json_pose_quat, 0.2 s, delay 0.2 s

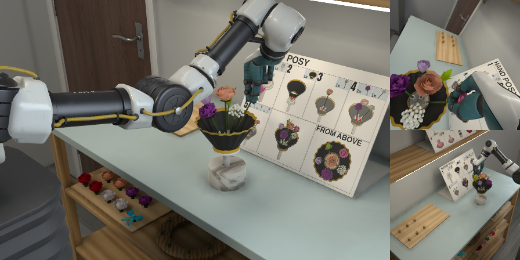R 643 -187 228, -10 3 -99, 50 86 -2, 0, tips 15 40 124, 24 49 125, 6 50 125, -10 41 63, -21 39 56. Base. Camera -235 -926 702, 61 66 -44, 72 -69 -5
{"arm": {"position": [0.643, -0.187, 0.228], "rotation": [0.050, -0.260, -0.964, -0.003], "gripper": 0.000, "thumb": [0.015, 0.040, 0.124], "index": [0.024, 0.049, 0.125], "middle": [0.006, 0.050, 0.125], "ring": [-0.010, 0.041, 0.063], "little": [-0.021, 0.039, 0.056]}, "base": [0.000, 0.000, 0.000]}

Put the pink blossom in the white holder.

{"arm": {"position": [0.640, -0.185, 0.225], "thumb": [0.015, 0.042, 0.124], "index": [0.023, 0.049, 0.125], "middle": [0.006, 0.048, 0.125], "little": [-0.021, 0.039, 0.057]}}
